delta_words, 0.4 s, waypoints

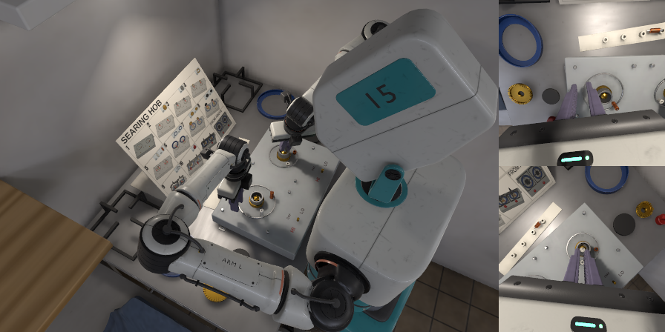R 111 903 725, -7 95 32, 98 1 19, 11. L -45 922 522, 0 100 0, 36 0 93, 23. Base. Camera 1032, -1 81 58, 100 1 0

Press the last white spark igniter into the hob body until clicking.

R right 10 down 6 near 21 tipaway 16 ccw 4 tipleft 3 close 11 L right 0 ccw 1 B500500500
